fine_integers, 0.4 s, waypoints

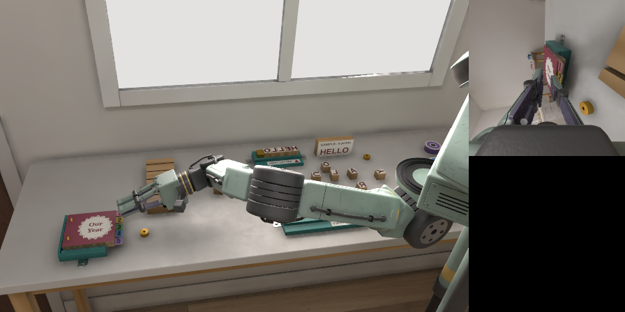R 846 272 67, 57 78 -25, -16 -19 -97, 14. Base. Camera 183 800 815, 44 -68 -58, -83 -56 2
84643,27173,6688,-17478,5821,-4300,1400,0,0,0

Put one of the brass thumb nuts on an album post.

83782,26581,6656,-21654,2932,-5701,1400,6,7,0
